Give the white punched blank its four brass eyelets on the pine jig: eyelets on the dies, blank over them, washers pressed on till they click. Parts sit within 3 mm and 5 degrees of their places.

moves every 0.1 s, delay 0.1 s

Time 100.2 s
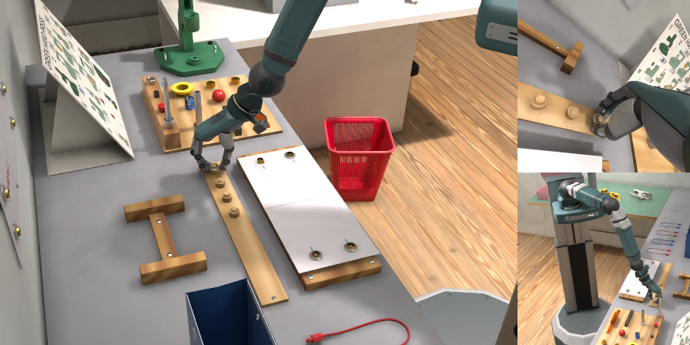C536 R480698532500600500400500506020t515529625i524564625m506564626e553570531

Rt500505499i500499500
Ri500498500
Rm500497499
hold
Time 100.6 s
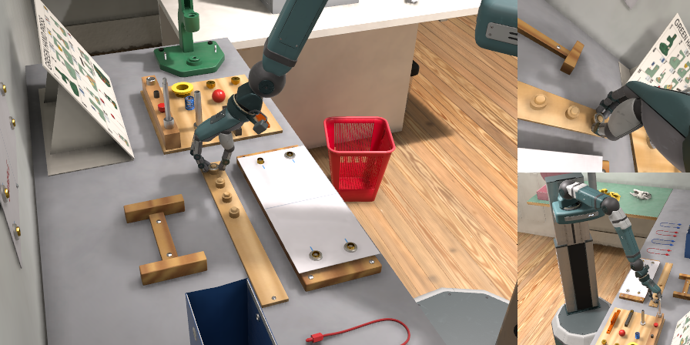C536 R480699532500600500400500507019t515531624i524565625m506564625e553570531

R500499501
R500494501
R501487500
R505479500t500505499
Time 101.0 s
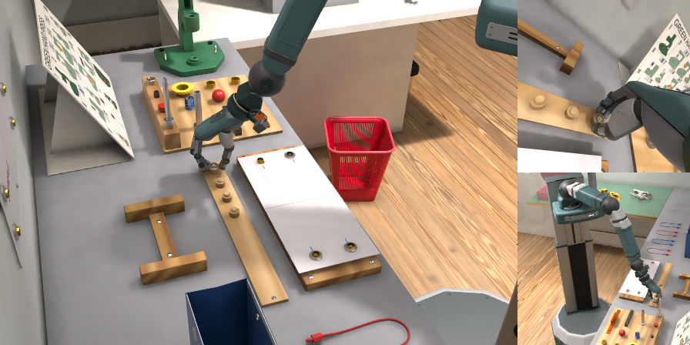C536 R480698532500600500400500507019t515530624i524565625m506564625e553569531

R512473501
R525477503
R537485504500501499500
R542493504i500497499
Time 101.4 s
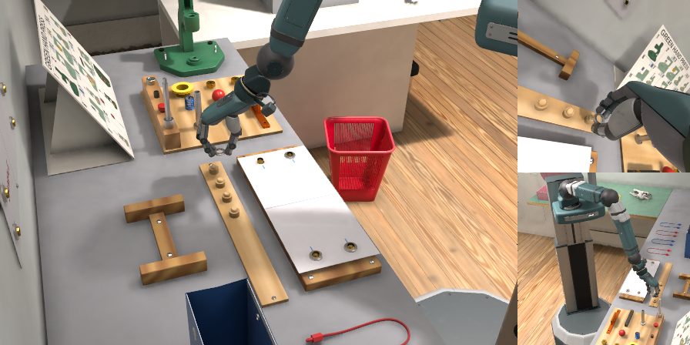C536 R486688532499600500400499507019t515531624i524565625m506564625e553556531

R540499504500502500500
R532504503
R522505502
R511504501
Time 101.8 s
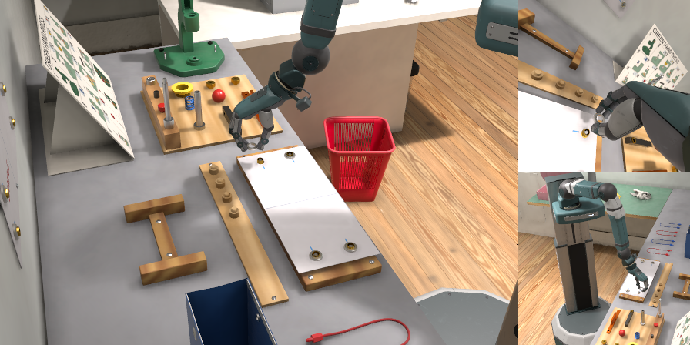C536 R502687534499600500400499509019t515530625i524564625m506564625e555549533

R504503500500500499500
R501502500
hold
hold
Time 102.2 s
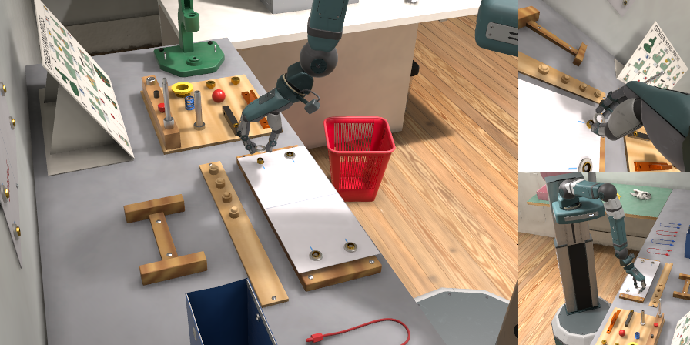C536 R505688534500600500400500509019t515530625i524564625m506564625e555550533

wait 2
R500506500
R501512500
R501513500
R500511501
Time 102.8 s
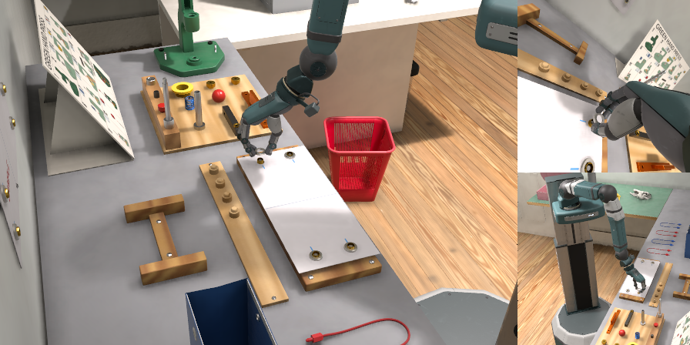C536 R505691534500600500400500509019t515530625i524564625m506564625e554552533

R500508501
R501506500i499499500
Rt500501500i500499500m500499500
R500501500t500499500i500501500m500501500
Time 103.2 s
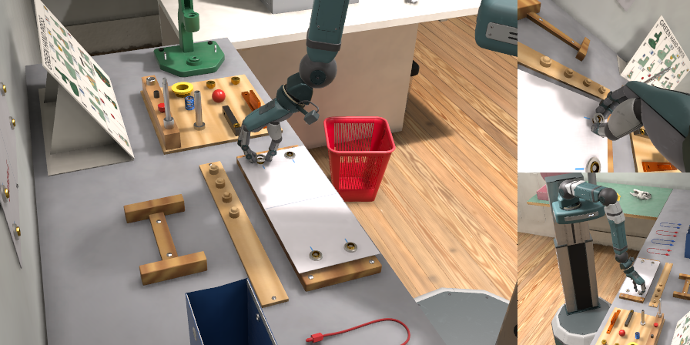C536 R505695534500600500400500509019t515530625i524564625m506564625e554556533

Rt500497500i500503500m500503500
Rt500497500m500503500
Ri500502500
Rt500497500i500499500
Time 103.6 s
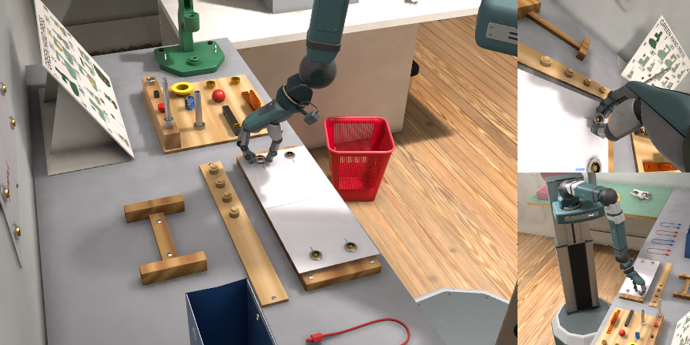C536 R505695534500600500400500509023t515529624i524567625m506566625e554556533

Rt500497500
R500500500t500497500i500499500
R500496500
R500492500t500504500i500495500m500495500
R500493500
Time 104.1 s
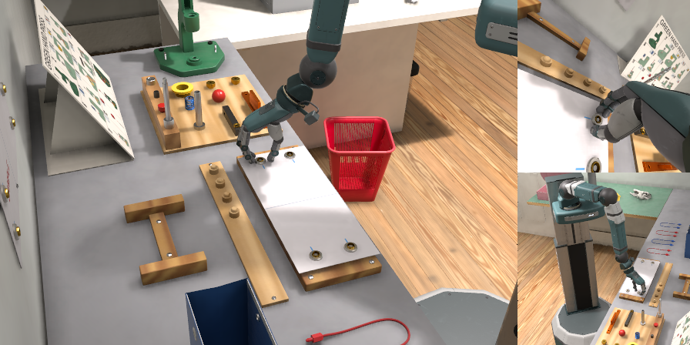C536 R505694534500600500400500509026t515526624i524566625m506567626e554555533

Rt500505500i500495500m500494500
Rt500504500i500496500m500496500
Rt500502500i500499500m500499500
Rt500504499i499497499m500497499
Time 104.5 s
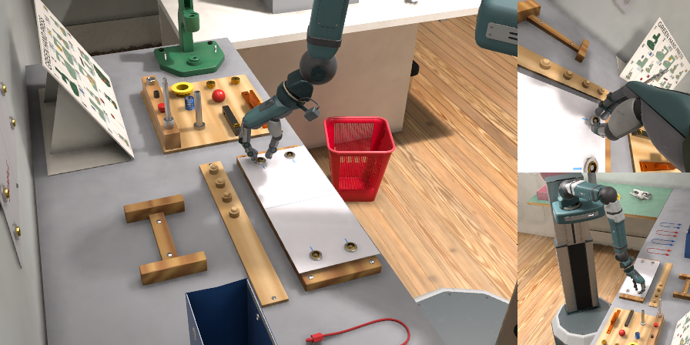C536 R505692534500600500400500509014t515531624i524561625m506561626e554554533

Rt500502500i500499500m500499500
Rt500503499i500498499m500498499
Rt500503499i500498500m500498499
Rt500500501i500501500m500501500
Rm500501501
Rt500498501
R500503501
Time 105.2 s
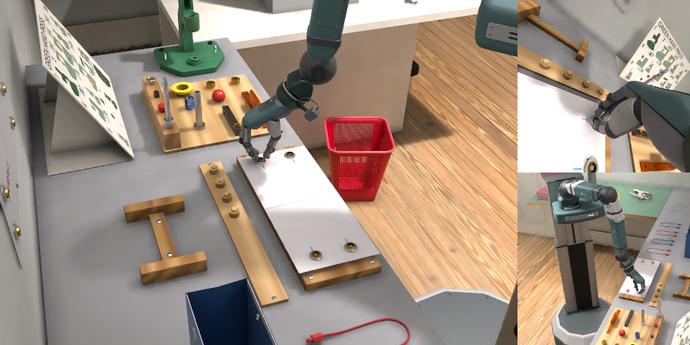C536 R505692534500600500400500509009t515535624i524559625m506559625e554554533

R500505500
R500506500
R501508500
R501511500
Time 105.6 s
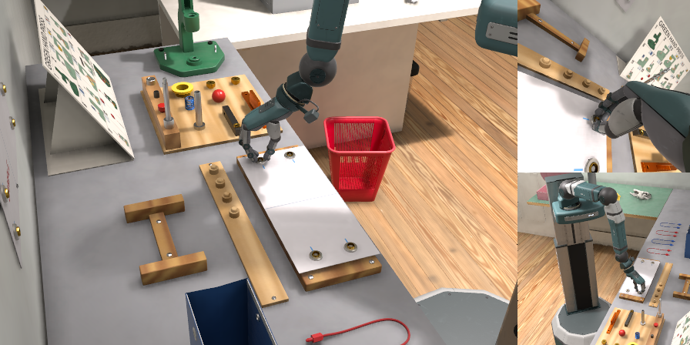C536 R505694534500600500400500509010t515534625i524559625m506558625e554555533

R502514500m500502501
R503516500t500503499m500503502
R503517500
R503517500t500503499i500501500m500506503
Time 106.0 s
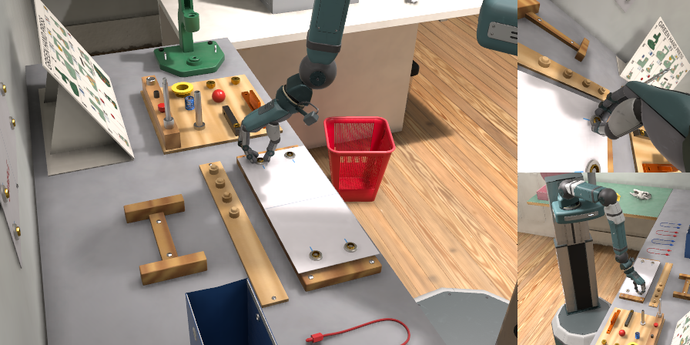C536 R505695534498600500400498509012t515532625i524559625m506557622e554557533

Rt501506499i499499500m500503503
R503509500t501507499i499498500
R503501500m500502503
R502494500
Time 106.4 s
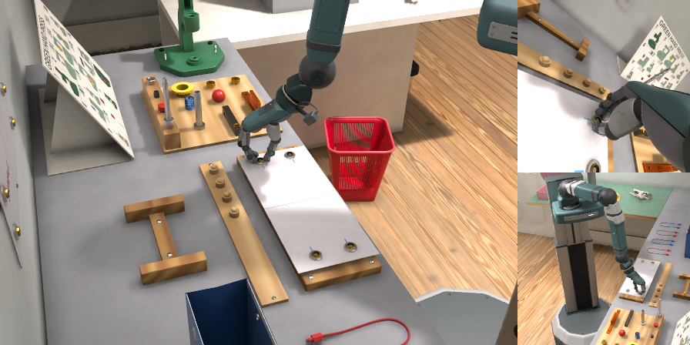C536 R505695534499600500400499509011t515533624i523560625m506558622e554556533

R502488500i500498499m500501501
R501487500t500497501i501501500m500500501
R500492500
hold
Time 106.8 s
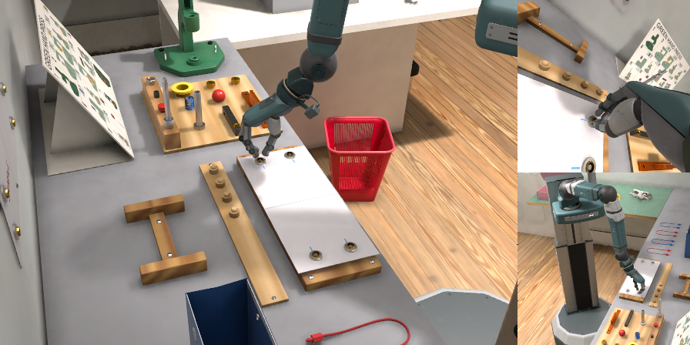C536 R506691534500600500400500509006t516538624i523558625m506559625e554552533

R500499500
hold
hold
hold
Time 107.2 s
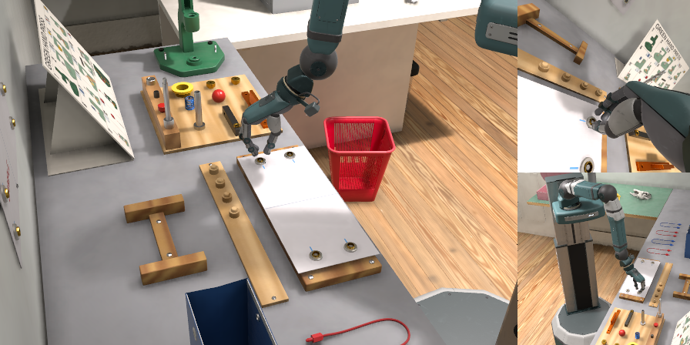C536 R505690534500600500400500509010t515534625i524559625m506559625e554551533

R500492500t500488500i500512500m500512500
R501482500t500476500i500524500m500524500
R503471499t500477500i500523500m500523500
R508465499
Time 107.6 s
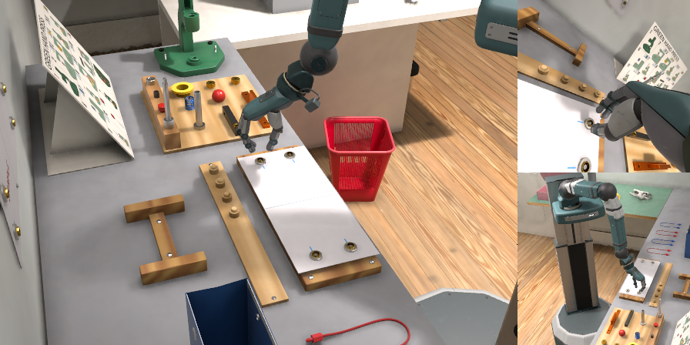C536 R505686534500600500400500509032t515524625i524570625m506570626e555548533

R515462498
R521463497
R528468496
R533473495
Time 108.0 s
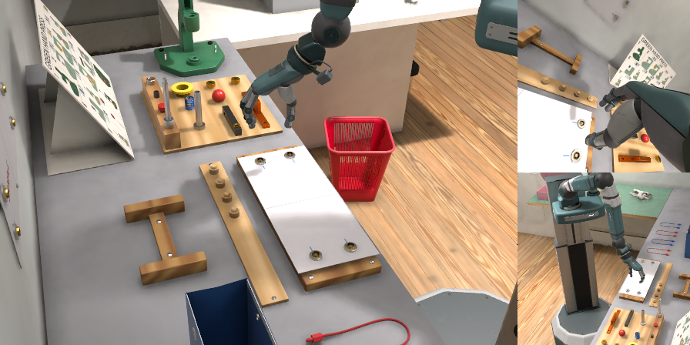C536 R511670533500600500400500509060t515509625i524584625m506585626e561532532

R535478495
R534483495500499499500
R527488496
R518492497
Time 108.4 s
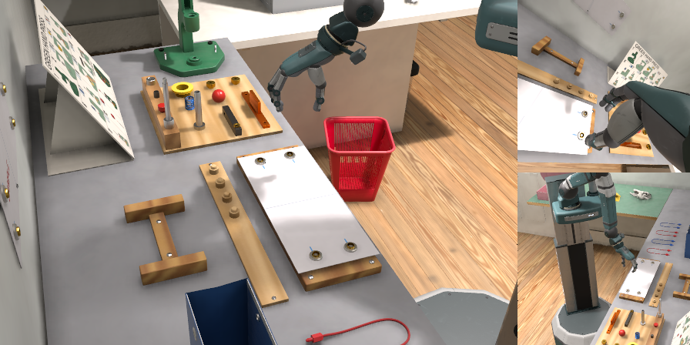C536 R528659530500600500400500508061t515509625i524584625m506585626e568518531

R510496498
R503499499500500500500
R500500500
hold
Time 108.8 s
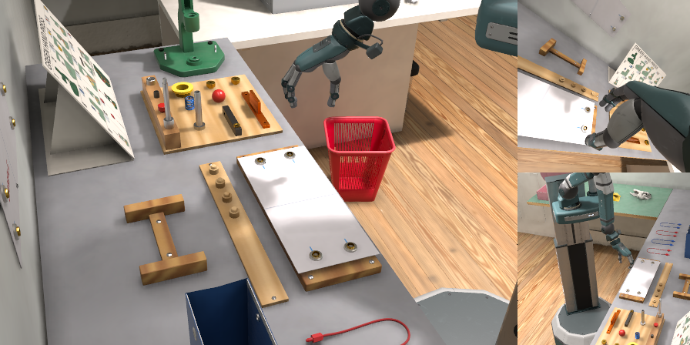C536 R531657530500600500400500508061t515509625i524584625m506585626e569517531

hold
hold
hold
hold
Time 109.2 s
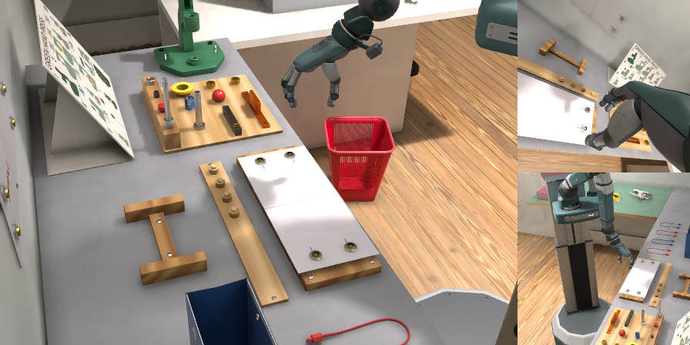C536 R531657530500600500400500508061t515509625i524584625m506585626e569517531

hold
hold
hold
hold
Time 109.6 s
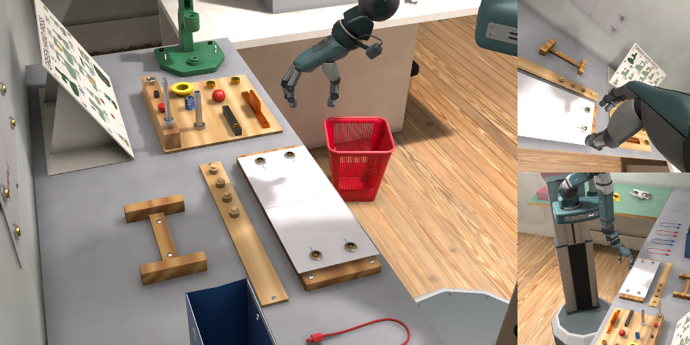C536 R531657530500600500400500508061t515509625i524584625m506585626e569517531

done
